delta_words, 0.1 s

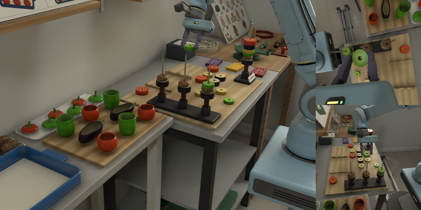R 102 380 1246, -32 79 -52, -85 0 53, 39. Camera 636, 1 45 90, 100 -2 0

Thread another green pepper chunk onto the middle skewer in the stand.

R left 10 near 17 close 5
